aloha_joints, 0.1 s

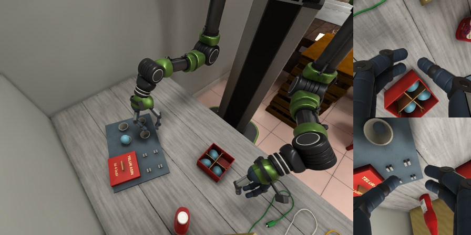R joints 10 -1 110 -1 -69 -135, 540 -242 121, 22 42 -88, -71 69 15, 35, tips 0 -27 145, 12 25 147, -12 26 147. L joints 5 -1 108 42 -66 117, 570 180 134, 34 -9 -94, 59 -75 29, 14, tips 0 16 145, 12 -15 146, -12 -15 147. Torso joints 576. Base. Camera 795 69 702, -49 -34 -80, -57 82 0
[0.089, -0.009, 1.883, 0.730, -1.156, 2.051, 0.11, 0.000, 0.016, 0.145, 0.012, -0.015, 0.146, -0.012, -0.015, 0.147, 0.180, -0.022, 1.914, -0.011, -1.206, -2.349, 0.28, 0.000, -0.027, 0.145, 0.012, 0.025, 0.147, -0.012, 0.026, 0.147, 0.576, 0.000, 0.000, 0.000]

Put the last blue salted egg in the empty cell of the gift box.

[0.089, -0.009, 1.883, 0.729, -1.155, 2.051, 0.12, 0.000, 0.016, 0.145, 0.012, -0.016, 0.147, -0.012, -0.016, 0.146, 0.344, 0.004, 1.830, 0.074, -1.074, -2.353, 0.28, 0.000, -0.026, 0.145, 0.012, 0.025, 0.147, -0.012, 0.025, 0.147, 0.576, 0.000, 0.000, 0.000]
